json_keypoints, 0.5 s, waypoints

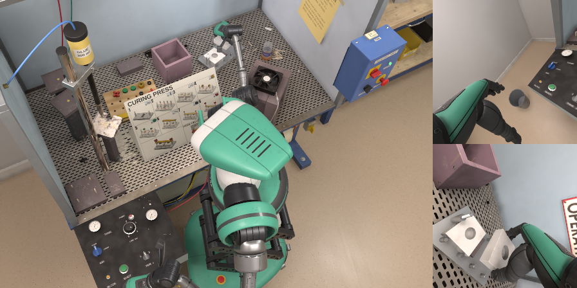R -87 -864 124, -35 -30 -89, 66 -75 -1, 77, tips 15 2 124, 23 97 127, 6 90 125, -10 43 56, -22 41 51. L 410 314 255, 0 0 -100, -100 0 0, 96, tips 15 12 123, 21 -106 124, 4 -106 125, -13 -107 122, -28 -104 102. Base. Camera 279 691 1758, -12 -50 -86, -98 17 4
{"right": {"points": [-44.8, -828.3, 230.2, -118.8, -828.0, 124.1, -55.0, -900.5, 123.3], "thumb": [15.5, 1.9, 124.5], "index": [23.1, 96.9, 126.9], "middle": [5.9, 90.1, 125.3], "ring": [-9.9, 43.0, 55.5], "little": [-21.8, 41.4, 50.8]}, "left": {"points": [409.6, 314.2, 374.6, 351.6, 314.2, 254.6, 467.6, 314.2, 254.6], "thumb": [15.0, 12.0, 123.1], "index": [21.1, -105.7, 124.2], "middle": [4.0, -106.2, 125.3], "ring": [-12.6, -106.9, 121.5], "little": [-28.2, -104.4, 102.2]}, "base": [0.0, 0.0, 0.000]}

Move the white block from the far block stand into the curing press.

{"right": {"points": [-65.8, -855.3, 174.4, -135.8, -856.2, 68.7, -86.2, -921.2, 68.0], "thumb": [17.3, 34.0, 121.4], "index": [22.9, 89.7, 128.0], "middle": [6.3, 76.2, 123.2], "ring": [-10.0, 43.3, 55.1], "little": [-21.4, 41.4, 50.9]}, "left": {"points": [409.8, 314.1, 374.4, 351.8, 314.1, 254.4, 467.8, 314.2, 254.4]}}
